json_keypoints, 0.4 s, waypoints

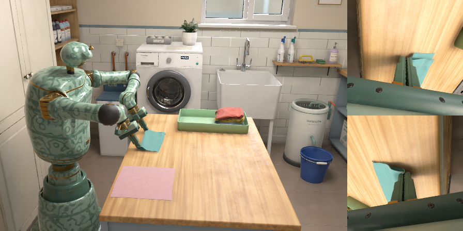R 452 -89 23, 51 -1 -86, -86 1 -51, 1. L 466 128 22, 51 -3 -86, 86 -2 51, 2. Base. Camera 703 -1603 778, -4 93 -36, 100 5 1
{"right": {"points": [390.8, -88.0, 126.0, 461.2, -89.0, 28.3, 442.9, -88.8, 17.4]}, "left": {"points": [404.6, 131.6, 125.4, 475.5, 127.6, 28.1, 456.6, 128.1, 16.7]}, "base": [0.0, 0.0, 0.000]}

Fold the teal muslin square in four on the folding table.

{"right": {"points": [377.6, -88.1, 120.8, 449.7, -90.0, 24.4, 432.8, -89.7, 13.8]}, "left": {"points": [392.5, 132.2, 120.5, 467.4, 129.1, 25.9, 446.0, 129.5, 12.4]}, "base": [0.0, -0.2, 0.000]}
